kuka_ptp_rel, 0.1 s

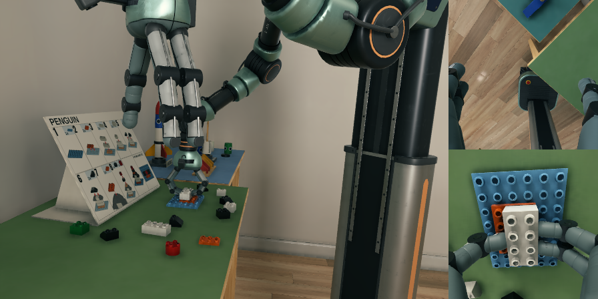R joints -32 39 89 40 -57 38, 216 -463 21, 0 0 -100, 78 -62 0, 26, tips 0 -23 128, 12 20 129, -12 20 129. L joints 39 -6 76 -6 -115 92, 593 190 315, 0 0 -100, 0 -100 0, 126, tips 0 75 145, 12 -74 147, -12 -74 147. Torso joints 864. Base. Camera 739 558 349, -53 -83 -15, -84 53 6

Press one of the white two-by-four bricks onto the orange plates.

R: PTP_REL {A1 0.45, A2 -0.47, A3 -0.68, A4 -0.22, A5 0.08, A6 -0.48}
R: GRIP(10.8)
L: PTP_REL {A1 0.07, A2 0.01, A3 -0.13, A4 0.01, A5 0.04, A6 0.01}
